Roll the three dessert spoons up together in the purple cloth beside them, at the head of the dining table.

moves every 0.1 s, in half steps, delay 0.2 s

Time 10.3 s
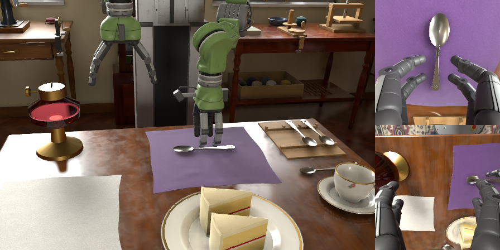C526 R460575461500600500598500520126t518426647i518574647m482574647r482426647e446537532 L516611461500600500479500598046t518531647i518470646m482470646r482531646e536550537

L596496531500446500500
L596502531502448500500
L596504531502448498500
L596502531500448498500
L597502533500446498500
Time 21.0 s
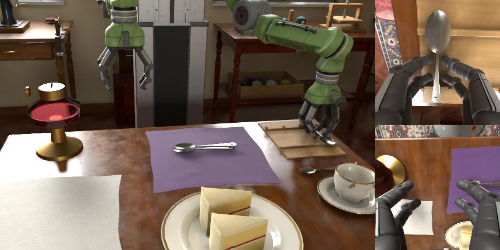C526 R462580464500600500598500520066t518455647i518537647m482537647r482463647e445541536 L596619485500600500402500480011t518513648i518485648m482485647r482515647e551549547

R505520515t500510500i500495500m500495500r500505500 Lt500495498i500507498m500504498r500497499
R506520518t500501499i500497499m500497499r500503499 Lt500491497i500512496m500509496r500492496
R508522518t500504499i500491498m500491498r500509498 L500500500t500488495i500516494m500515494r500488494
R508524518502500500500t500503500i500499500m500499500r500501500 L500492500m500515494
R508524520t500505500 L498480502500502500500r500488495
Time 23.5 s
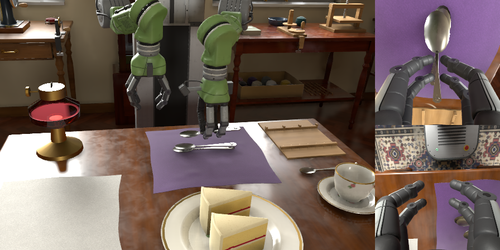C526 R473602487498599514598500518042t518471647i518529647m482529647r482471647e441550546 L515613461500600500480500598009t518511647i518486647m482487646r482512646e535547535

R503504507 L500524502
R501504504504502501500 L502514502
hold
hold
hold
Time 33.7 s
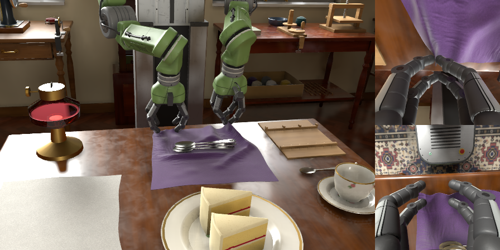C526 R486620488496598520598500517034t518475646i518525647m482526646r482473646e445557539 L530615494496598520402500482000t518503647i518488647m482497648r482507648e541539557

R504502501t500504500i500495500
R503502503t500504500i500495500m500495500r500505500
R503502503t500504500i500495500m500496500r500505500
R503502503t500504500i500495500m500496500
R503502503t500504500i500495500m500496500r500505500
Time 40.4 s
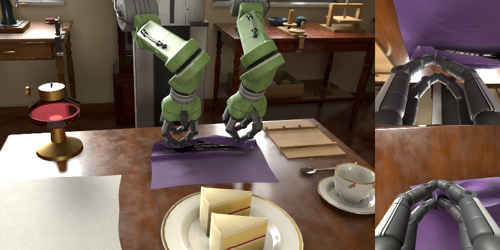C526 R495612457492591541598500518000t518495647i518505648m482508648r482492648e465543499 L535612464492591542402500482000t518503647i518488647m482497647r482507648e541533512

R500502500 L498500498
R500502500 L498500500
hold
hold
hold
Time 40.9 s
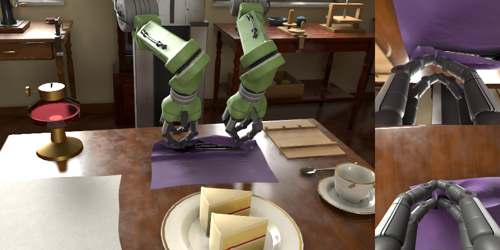C526 R495612456492591541598500518000t518495647i518505648m482508648r482492648e465543498 L535612463492591542402500482000t518503647i518488647m482497648r482507648e541533511

hold
hold
hold
hold
hold
hold
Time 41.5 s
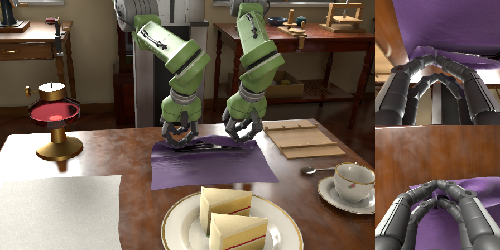C526 R495612456492591541598500518000t518495647i518505648m482508648r482492648e465543498 L535612463492591542402500482000t518503647i518488647m482497648r482507648e541533511

hold
hold
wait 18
R500498498t500521488i500468480m500469482 L500500498t500490495m500515492r500484493
R499496494498500500500t500511493i500480488m500480489r500520489 L501496494498500500500t500498497i500508496m500506495r500493495
R501488488488500497500t500491498i500504496m500503497r500497497 L503488488488500497500t500514500i500494499m500488499r500509499
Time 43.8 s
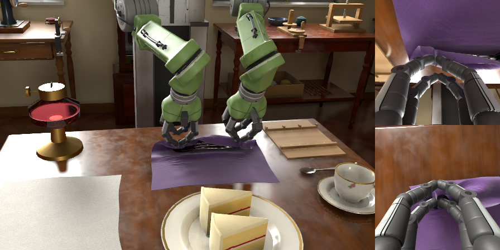C526 R495612456492591541598500518000t518495647i518505648m482508648r482492648e465542498 L535612463492591542402500482000t518503647i518488647m482497648r482507648e541533511

R502480480479500495500t500478500i500522498m500519499r500481499 L504480480477500495500t500524499i500484499m500476499r500520499
R504472462473500494500t500478500i500524499m500522499r500477499 L510474463473500494500t500524500i500481500m500476500r500521500
R502472443470500496500m500521501r500478501 L516472446472500496500i500486500
R498486418470500496500m500509500r500490500 L525486424470500496500t500505500i500494500
R493504402473500494500r500498500 L534504409470500496500
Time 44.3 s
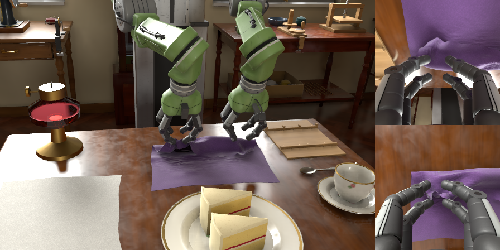C526 R496607449496596526598500518032t518475647i518523646m482524646r482476646e464544501 L537607456495596526402500482036t518527647i518474646m482476647r482524647e541533515

R492516396473500494500 L537518406473500494500
R493524402470500496500 L534524409471500494500
R497528420470500496500 L525526424469500493500
R501528439468500495500 L517526442468500495500
R503522460469500493500 L510524463468500495500
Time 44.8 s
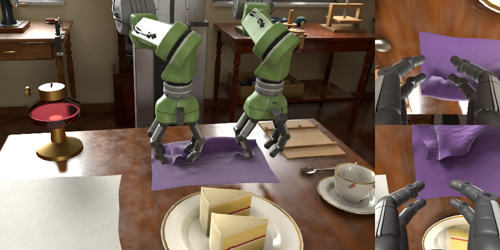C526 R495610422500600501598500518041t518471646i518528646m482530646r482471646e464544492 L546610431500600501402500482042t518529647i518471646m482471646r482529647e543535507

R503518478471500494500 L507518479471500494500
R502510492482500496500 L502512492482500496500
hold
R500502500498500500500 L500502502498500500500
hold
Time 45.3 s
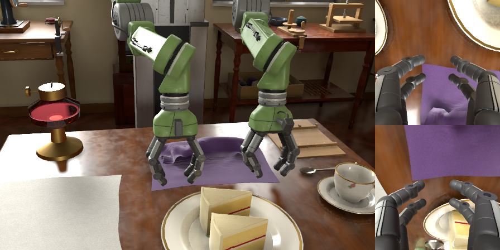C526 R495614413504598480598500518041t518471646i518529646m482530646r482471646e463548496 L548614423504598480402500482042t518529647i518471646m482471646r482529647e543541512

L500502502
hold
hold
R499500506 L499500504
R499500506 L499500506
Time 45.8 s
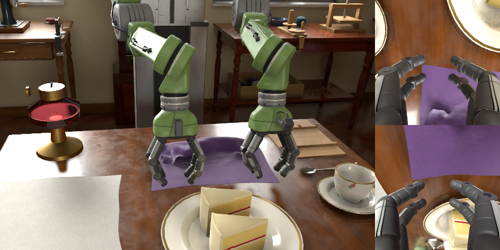C526 R495614413504598480598500518041t518471646i518529646m482530646r482471646e463548497 L548614423504598480402500482042t518529647i518471646m482471646r482529647e543541512

hold
hold
hold
R491516514 L490514506
R482528525 L484528509
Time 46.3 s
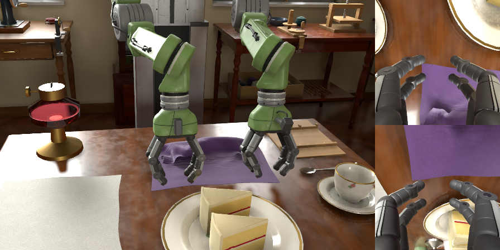C526 R495614413504598480598500518041t518471646i518529646m482530646r482471646e462549497 L548614423504598480402500482042t518529647i518471646m482471646r482529647e543541513

R486530519 L488530510
R494522507 L495522505
R500518502 L500518502
R502512500 L500512500
hold
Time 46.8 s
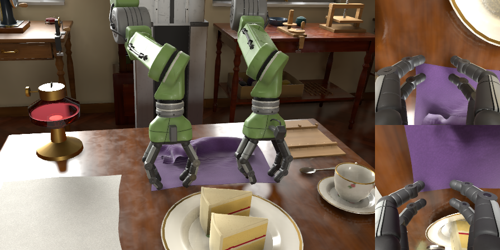C526 R493620416504598480598500518041t518471646i518529646m482530646r482471646e461551500 L546620424504598479402500482042t518529647i518471646m482471646r482529646e542543513

Ri500501501
R500506502
Lm500500501
Rt500502500i500499500m500498500r500502500 Lt500497500i500502501m500502501r500498501
R502504502t500504500i500496500m500496500r500505500 L497506503t500495500i500504501m500504501r500496501
R505502503 L495502503t500495500m500505500
R507500504t500504500m500496500r500505500 L493504503t500495500i500506500m500505500r500495500
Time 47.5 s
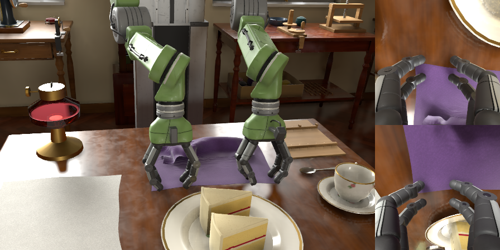C526 R493620416504598480598500518039t518472646i518528646m482528646r482472646e461551500 L545620424504598479402500482038t518527647i518472647m482472647r482528647e542542512

R507500504t500504500i500496500m500496500r500505500 L494504501t500495500i500506500m500506500r500494500
R505500503t500504500i500496500m500496500r500505500 L493502503t500495500i500506500m500505500r500495500
R506500501t500504500m500496500r500505500 L493502503t500495500i500506500m500505500r500495500
R506500501t500504500i500496500m500496500r500505500 L493504503t500495500i500506500m500505500r500495500
R507502504t500504500i500496500m500496500r500505500 L494502501t500495500i500506500m500505500r500495500
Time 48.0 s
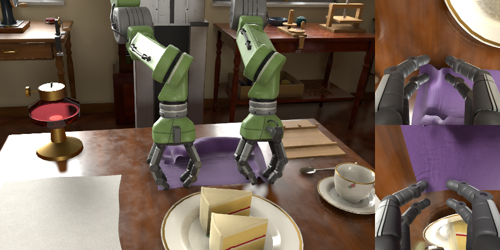C526 R495620417504598480598500518027t518478646i518522646m482522646r482480646e462551500 L544620424504598480402500482022t518519647i518480647m482479647r482520647e541542512

R507502504t500504500m500496500r500505500 L494502501t500495500i500506500m500505500r500495500
R506500501t500504500i500496500m500496500r500505500 L494502501t500495500i500506500m500505500r500495500
R506500501t500504500i500496500m500496500r500505500 L494502501t500495500i500506500m500505500r500495500
R505502503t500504500m500496500r500505500 L494502501t500495500i500506499m500505500r500495500
R505502503t500504500i500496500m500496500r500505500 L494502501t500495500i500506499m500505500r500495500
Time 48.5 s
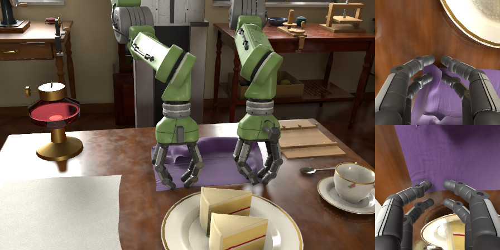C526 R497620417504598480598500518016t518484646i518516646m482517646r482487646e462551500 L542620424504598480402500482006t518511647i518489647m482486647r482514647e540542512

R505502503t500504500i500496500m500496500r500505500 L494502501t500495500i500506500m500505500r500495500
Rt500504500m500496500r500505500 Lt500495500i500505500m500505500r500495500
Rt500504500i500496500m500496500r500505500 Lt500495500i500506500m500505500r500495500
Rt500504500i500496500m500496500r500505500 L500504502t500494500i500507499m500506500r500494500
Rt500504500m500496500r500505500 L500504502t500494499m500507499r500493499
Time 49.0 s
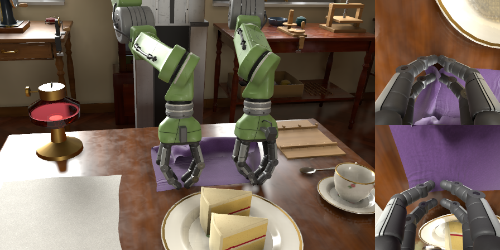C526 R498620417504598480598500518005t518490646i518511646m482511646r482494647e463551500 L541620423504598480402500482000t518506648i518493648m482490647r482509647e540542512

Rt500504500i500496500m500496500r500505500 Lt500496498i500505498m500503499r500497499
Rt500504500i500496500m500495500 Lt500490495i500514494m500512495r500488495
Rt500504500i500496500m500494499 Lt500484491i500524487m500521489r500479489
Rt500505500i500495500m500493499 Lt500477488i500532481m500530483r500470483
Rt500505500i500494500m500492499 Lt500477487i500534479m500531482r500469481
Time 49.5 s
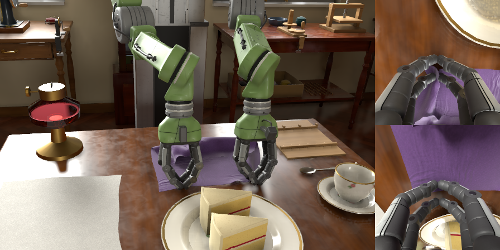C526 R498620417504598480598500518000t518495647i518508647m482509648r482496648e463551500 L541620423504598480402500482000t518505648i518494649m482491648r482507648e540542512

Ri500493499 Lt500477487i500533479
Rt500503498i500496498m500495498r500505498
R500504502t500512494i500485492m500484492r500517491 Lr500470482
R500500502t500519490i500475486m500474486r500527485 L500500502
R499490504t500523487i500469481m500469480r500532479e500498500 L499492506e500508508
R499474512m500469481e498496510 L497478512
